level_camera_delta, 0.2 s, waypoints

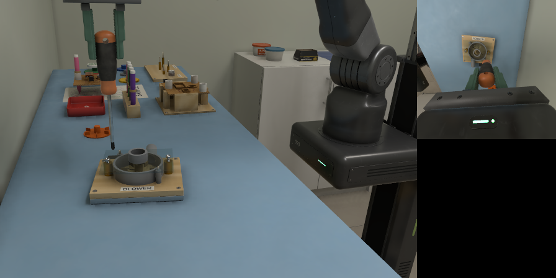R -160 107 613, 0 100 1, -95 0 -30, 31. Base. Camera 1172, 1 38 92, 100 -3 0

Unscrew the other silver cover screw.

R491505499500556500490 B500500500
